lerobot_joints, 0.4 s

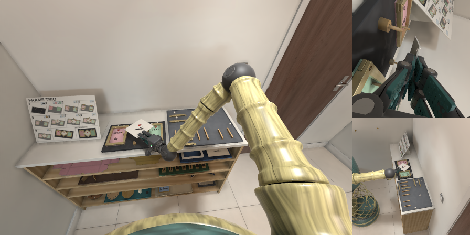R joints 104 13 33 114 -34 69 -123, 736 112 90, 76 65 -8, 6 6 100, 2. Torso joints 714. Base. Head -9 40. Camera 134 -12 721, 75 -11 -65, -15 -99 0
{"j1.pos": 103.7, "j2.pos": 12.5, "j3.pos": 33.1, "j4.pos": 114.3, "j5.pos": -33.8, "j6.pos": 68.8, "j7.pos": -123.2, "grip.pos": 2, "t1.pos": 713.7, "forward.pos": 0.0, "left.pos": 0.0, "turn_left.pos": 0.0, "pan.pos": -8.5, "tilt.pos": 40.4}

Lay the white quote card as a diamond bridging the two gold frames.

{"j1.pos": 102.4, "j2.pos": 10.2, "j3.pos": 33.5, "j4.pos": 111.1, "j5.pos": -35.0, "j6.pos": 66.9, "j7.pos": -121.4, "grip.pos": 0, "t1.pos": 712.6, "forward.pos": 0.0, "left.pos": 0.0, "turn_left.pos": 0.0, "pan.pos": -8.4, "tilt.pos": 40.4}
